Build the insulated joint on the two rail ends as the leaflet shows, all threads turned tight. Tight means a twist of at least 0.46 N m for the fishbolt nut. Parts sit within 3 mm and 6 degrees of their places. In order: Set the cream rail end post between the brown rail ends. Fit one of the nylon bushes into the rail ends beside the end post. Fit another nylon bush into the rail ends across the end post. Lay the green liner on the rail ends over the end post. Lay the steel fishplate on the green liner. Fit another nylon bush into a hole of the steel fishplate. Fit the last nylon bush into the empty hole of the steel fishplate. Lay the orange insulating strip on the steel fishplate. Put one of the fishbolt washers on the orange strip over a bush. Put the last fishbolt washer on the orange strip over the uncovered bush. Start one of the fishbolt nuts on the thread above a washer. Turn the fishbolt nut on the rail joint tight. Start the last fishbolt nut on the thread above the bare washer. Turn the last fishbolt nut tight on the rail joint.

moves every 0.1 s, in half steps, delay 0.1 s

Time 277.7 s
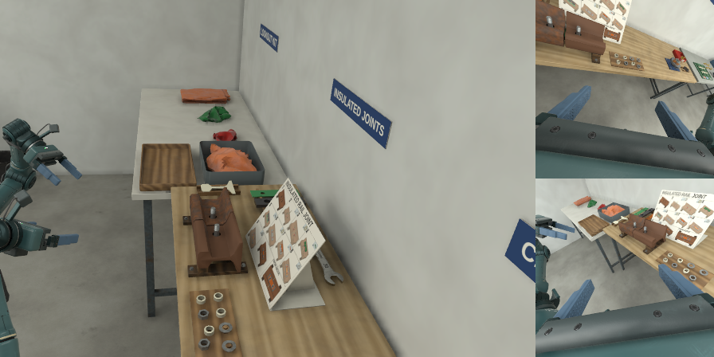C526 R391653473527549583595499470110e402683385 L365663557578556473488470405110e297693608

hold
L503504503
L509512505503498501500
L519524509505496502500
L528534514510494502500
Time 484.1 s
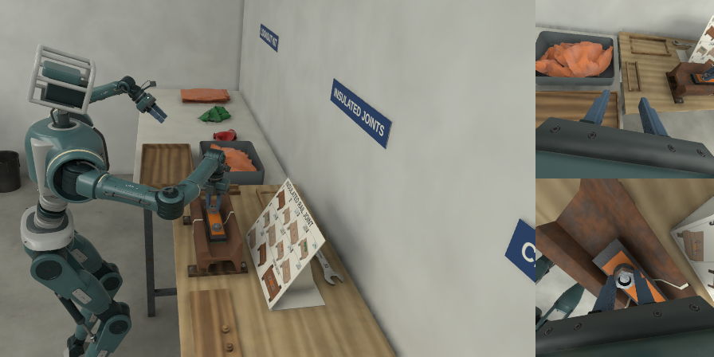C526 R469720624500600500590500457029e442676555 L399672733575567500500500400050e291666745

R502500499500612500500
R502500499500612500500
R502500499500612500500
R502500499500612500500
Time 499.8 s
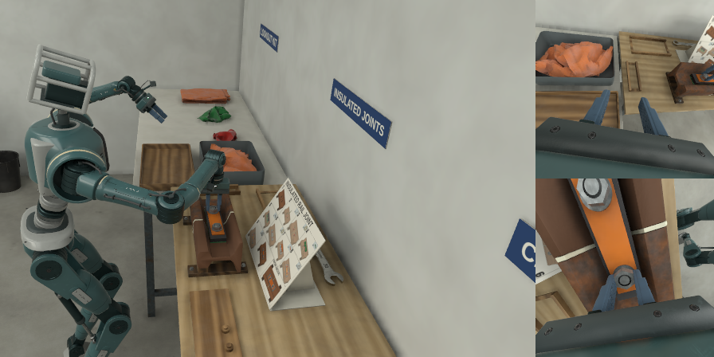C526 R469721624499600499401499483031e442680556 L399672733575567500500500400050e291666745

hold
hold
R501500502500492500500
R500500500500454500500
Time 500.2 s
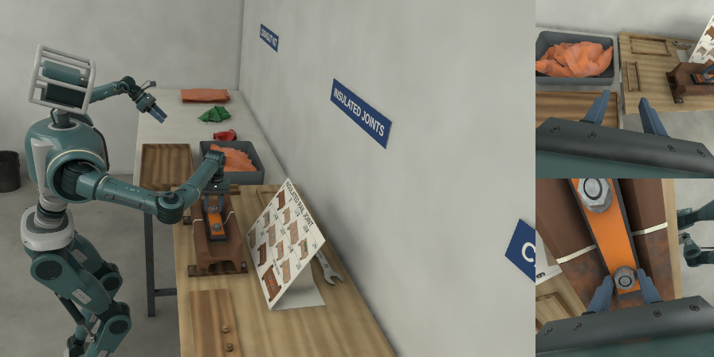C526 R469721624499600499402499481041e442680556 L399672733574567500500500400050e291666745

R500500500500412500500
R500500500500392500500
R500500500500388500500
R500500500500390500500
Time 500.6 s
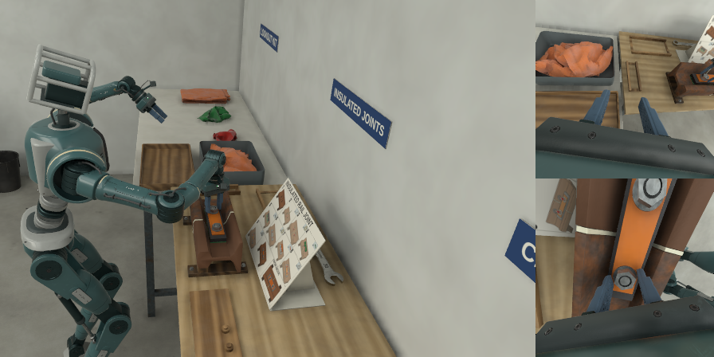C526 R469722624499600499439499420041e442679555 L399672733574567500500500400050e291666745

R500500500502390499500
R500500500500388500500
R500500500500388500500
R501500502500390500500
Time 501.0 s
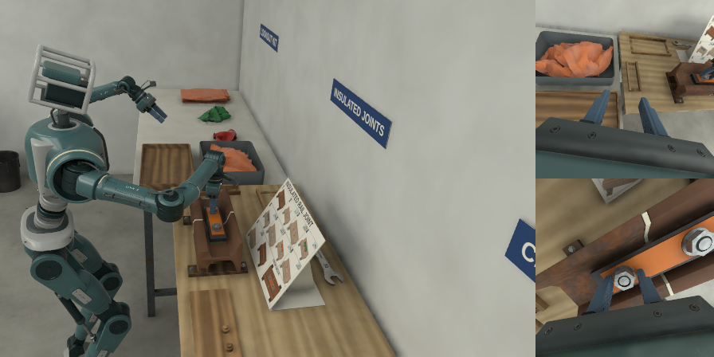C526 R469721624500600500518500402041e442678555 L399672733574567500500500400050e291666745

R500500500500390500500
R500500500500388500500
R500500500500388500500
R500500500500390500500
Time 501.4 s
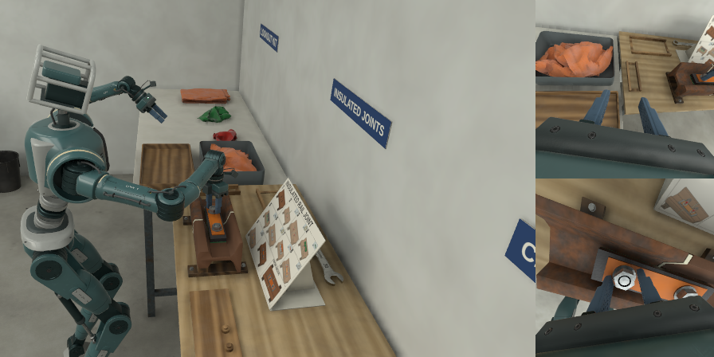C526 R469722624500600500585500447041e442677555 L399672733574567500500500400050e291666745

R500500500500390500500
R500500500500388500500
R500500500500388500500
R500500500500390500500
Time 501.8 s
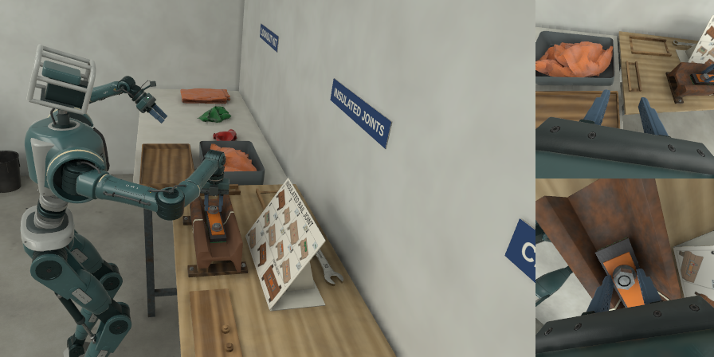C526 R469721624500600500596501527041e442676555 L399672733574567500500500400050e291666745

R500500500500390500500
R500500500500388500500
R500500500500388500500
R500500500500388500500
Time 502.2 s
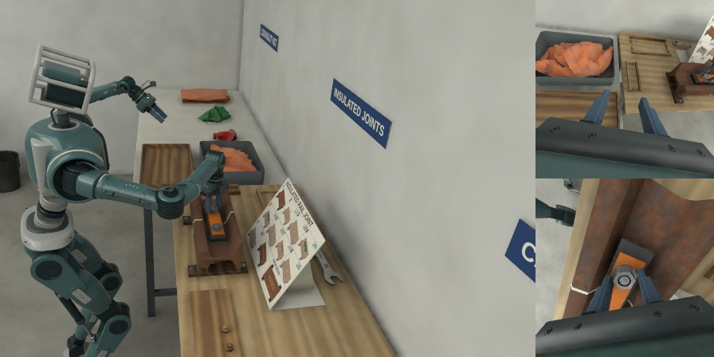C526 R469722624499600500545500589041e442675554 L399672733574567500500500400050e291666745

R500500500500390500500
R500500500500390500500
R500500500500392500500
R500500500500406500500
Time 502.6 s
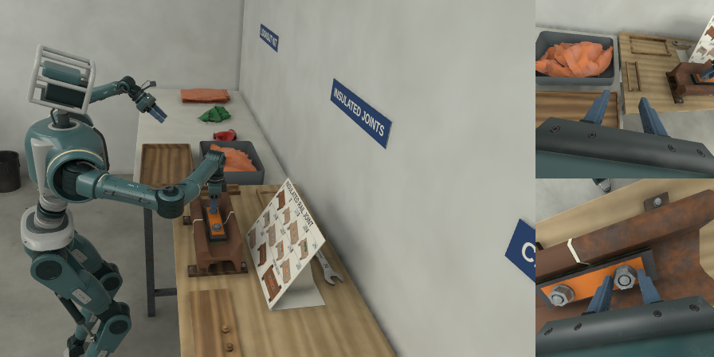C526 R469722624499600500466500594041e442674554 L399672733574567500500500400050e291666745

R500500500500428500500
R500500500500460500500
hold
hold
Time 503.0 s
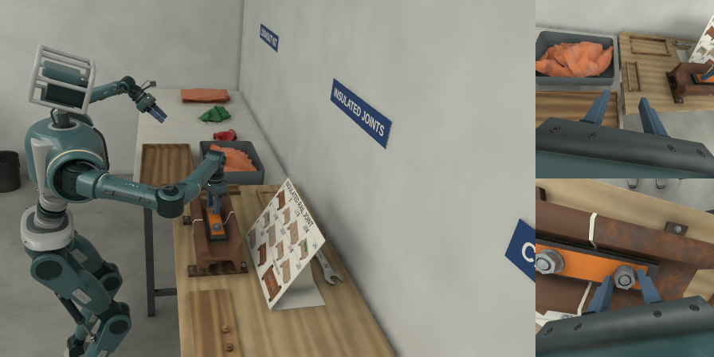C526 R469722624499600500436500577041e442674554 L399672733574567500500500400050e291666745

R500500500500500500476
hold
hold
hold
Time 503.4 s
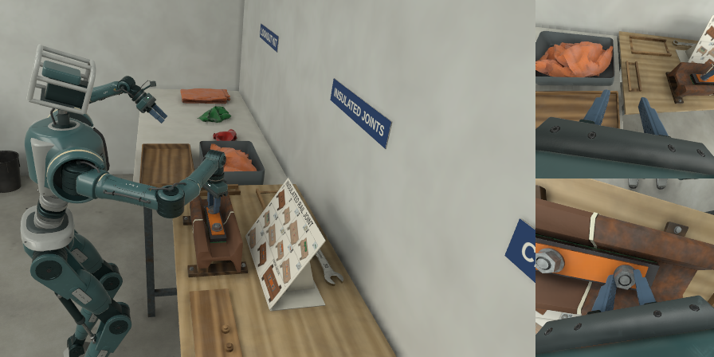C526 R469722624499600500436499577030e442674554 L399672733574567500500500400050e291666745

hold
hold
R499500498500508500500
R499500498498544501500
R500500500498584501500
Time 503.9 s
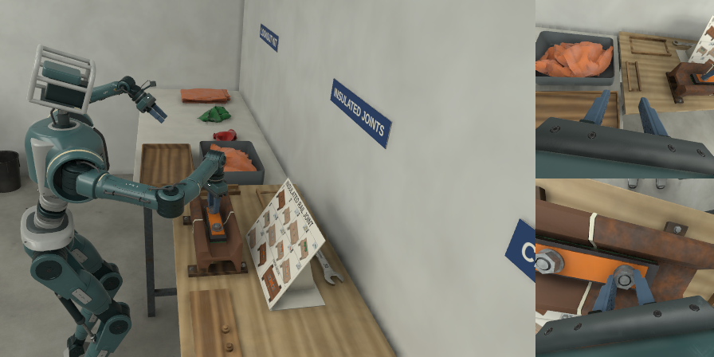C526 R469722624499600500441500581029e442674554 L399672733574567500500500400050e291666745

R500500500498604501500e500496500
R500500500500606500500
R500500500500608500500
R500500500501608502500
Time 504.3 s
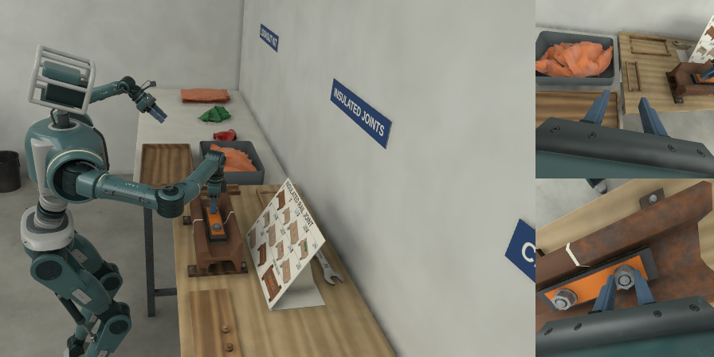C526 R469722624499600500513500599029e442674554 L399672733574567500500500400050e291666745

R500500500501608502500
R500500500501608502500
R500500500501608502500
R500500500501608502500
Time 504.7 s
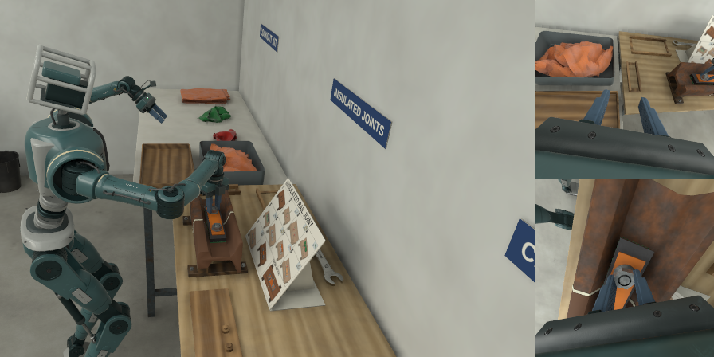C526 R469722624500600500581500559029e442675554 L399672733575567500500500400050e291666745

R501500502501606502500
R501500502501608502500
R501500502501608502500
R501502502501608502500
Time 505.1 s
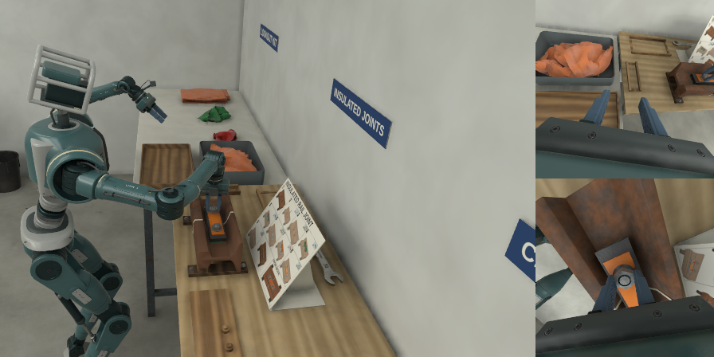C526 R469722624500600500599500484029e442676555 L399672733575567500500500400050e291666745

R503502501502608499500
R503502501502608499500
R503502501502608499500
R503502501502608499500
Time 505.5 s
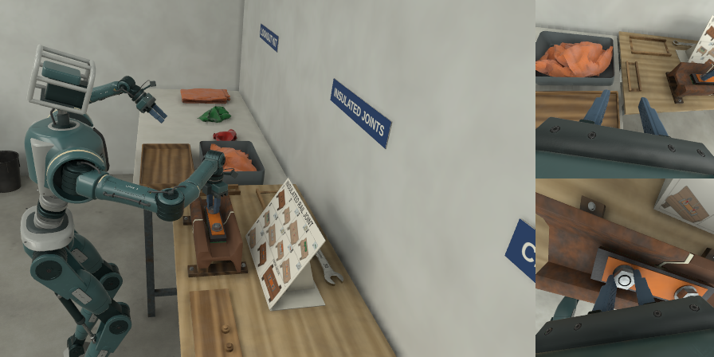C526 R468722624500600499557500418029e442677555 L399672733575567500500500400050e291666745

R503502501502608499500
R503502501502608499500e500502500
R503502501502608499500
R502502499502608499500
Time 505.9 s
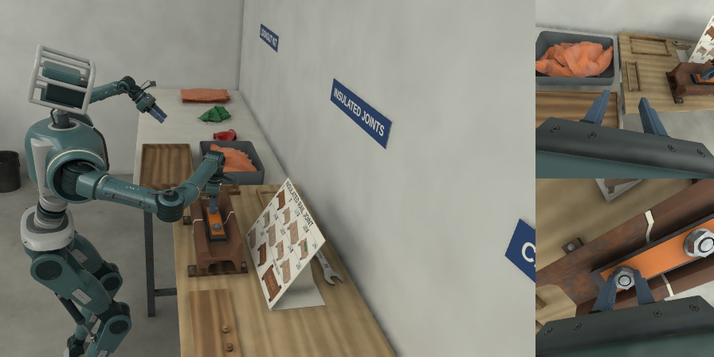C526 R468722624499600499480499402029e442678555 L399672733574567500500500400050e291666745

R502502499500608500500
R502502499500606500500
R502502499500608500500
R502502499500606500500
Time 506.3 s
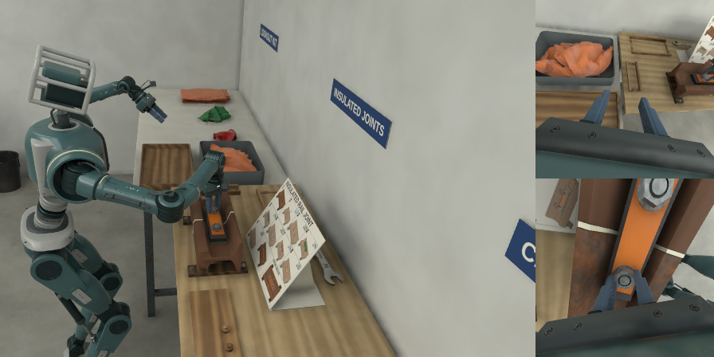C526 R469722624499600499416499446029e442680556 L399672733575567500500500400050e291666745

R502502499500590500500
R502502499500568500500
R501502497500540500500
hold
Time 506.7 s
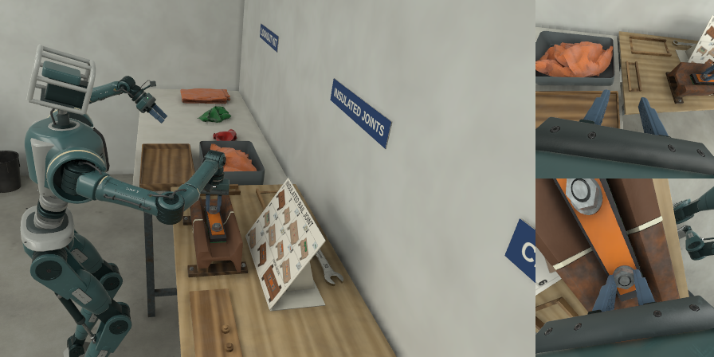C526 R469722624499600500400499502029e442681556 L399672733575567500500500400050e291666745

hold
hold
R501502497499504498512
hold
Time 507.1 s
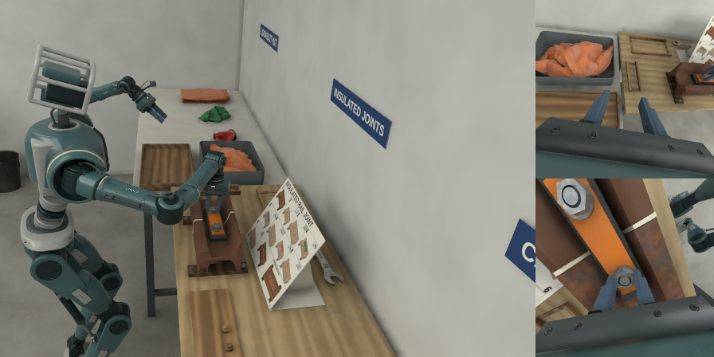C526 R469722624499600500400499504031e442681556 L399672733575567500500500400050e291666745

hold
hold
R501498502500476500500
R501500502500434500500
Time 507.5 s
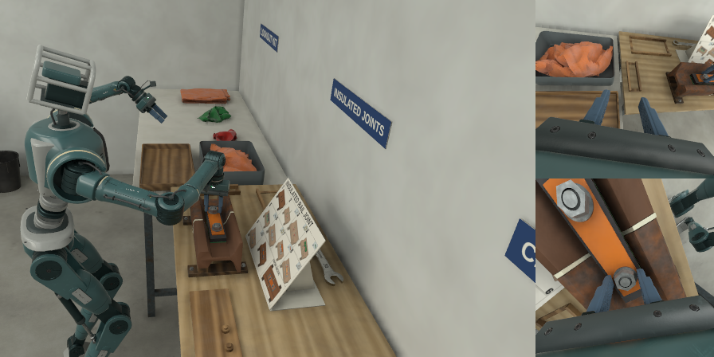C526 R469722624500600499400500499041e442681556 L399672733574567500500500400050e291666745

R501500502500404500500
R500500500500394500500
R500500500500402500500
R500500500500418500500
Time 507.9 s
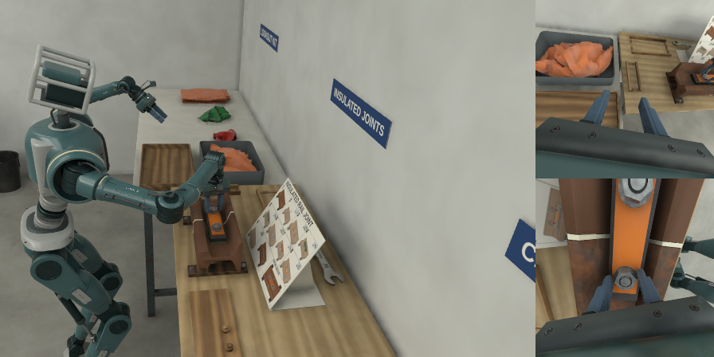C526 R469722624500600500426499432041e442680555 L399672733574567500500500400050e291666745

R500500500500446500500
R500500500500476500500
hold
hold
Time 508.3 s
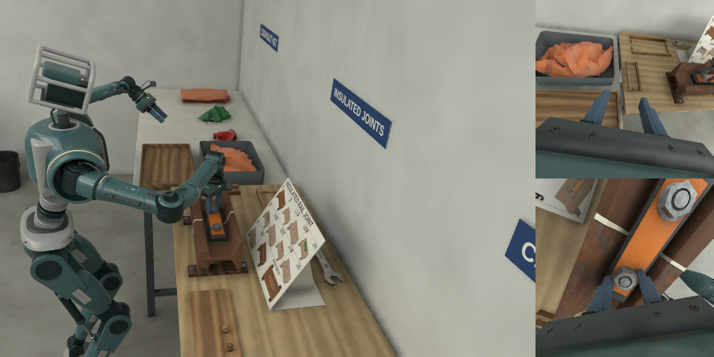C526 R469722624500600500445499416041e442679555 L399672733574567500500500400050e291666745

R500500500500500500476
hold
hold
hold
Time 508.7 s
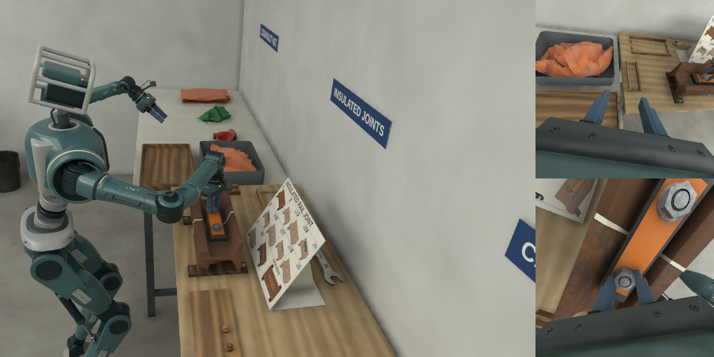C526 R469722624500600500445499416029e442679555 L399672733574567500500500400050e291666745

R500500500500504500490
R500500500500518500490
R500500500500534500500
R500500500500538500500
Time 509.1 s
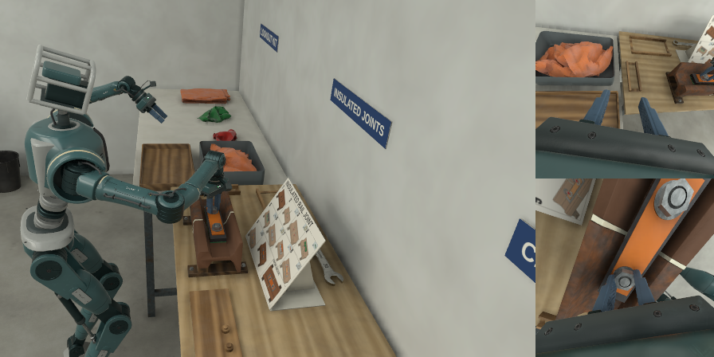C526 R469722624500600499437499423029e442679555 L399672733574567500500500400050e291666745

R500500500500532500500
R500500500500522500500
hold
hold
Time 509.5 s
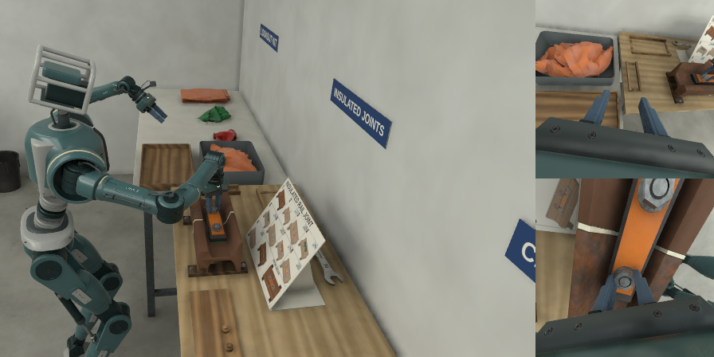C526 R469722624500600499428499431029e442680555 L399672733574567500500500400050e291666745

R501500502500506500515
hold
R500500500
hold
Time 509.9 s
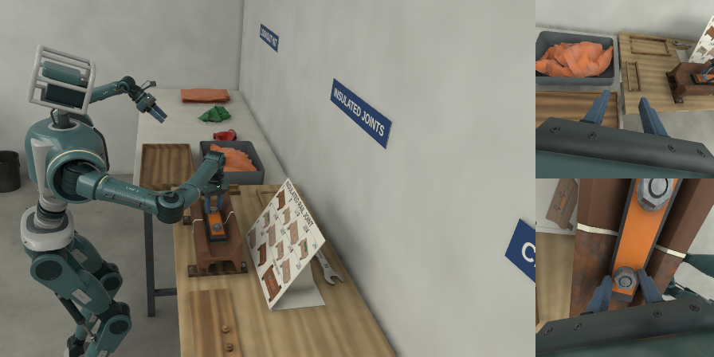C526 R469722624500600499426499432044e442680556 L399672733574567500500500400050e291666745

R500498500
R500486500
R497468499
R489444496e503462492
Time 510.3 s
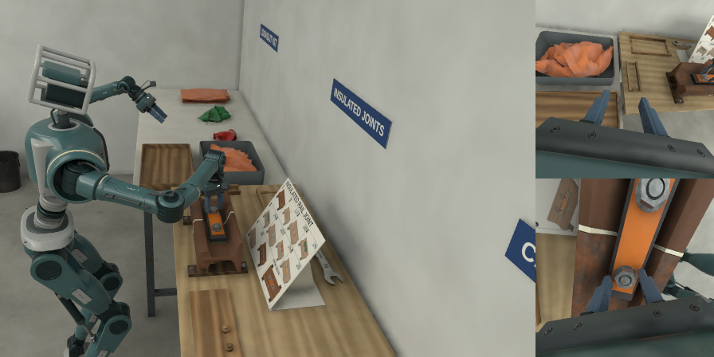C526 R469719624499600499426499433044e442678556 L399672733574567500500500400050e291666745

R480426489e502444486
R467418480e498430472 Le500498500
R455420474e492424464
R450424472e488432464
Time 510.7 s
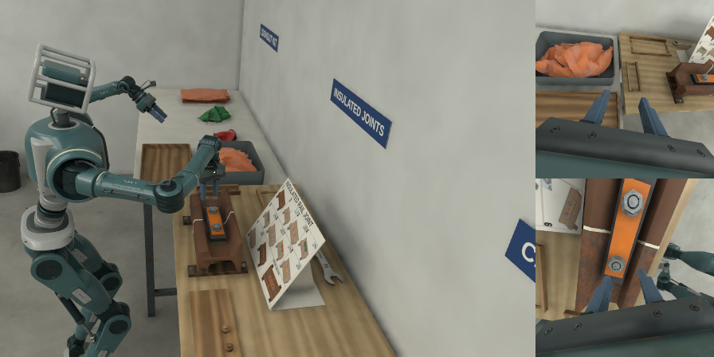C526 R462702620500600499426500433044e442664550 L399673733574567500500500400050e291666745

R452430476e486440469
R462448480e487454477
R476466487e490464487
R489484494e494482492
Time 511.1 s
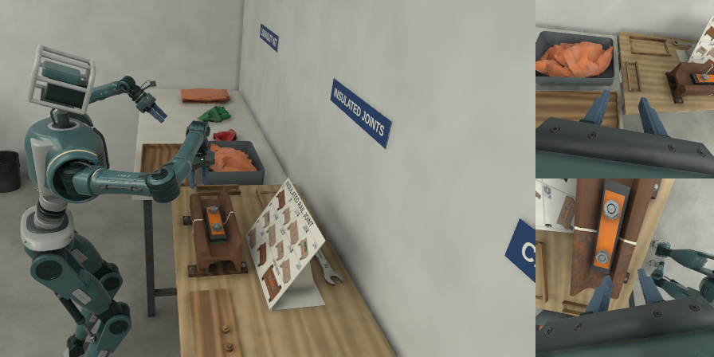C526 R454691616500600499426499433044e439654545 L399672733575567500500500400050e291666745

R497494499e498496496
Re500498500
hold
hold
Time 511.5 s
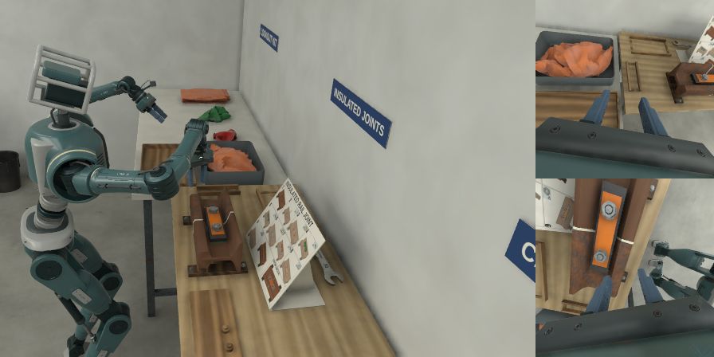C526 R454690616500600499426499433044e439653545 L399672733575567500500500400050e291666745

hold
hold
hold
hold
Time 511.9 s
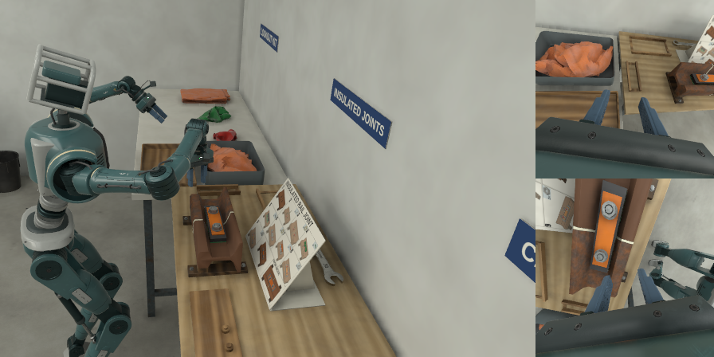C526 R454690616500600499426499433044e439653545 L399672733574567500500500400050e291666745

hold
hold
hold
hold
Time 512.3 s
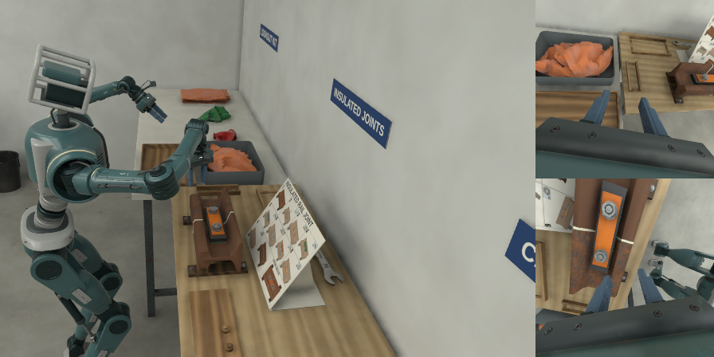C526 R454690616500600499426499433044e439653545 L399672733574567500500500400050e291666745

done
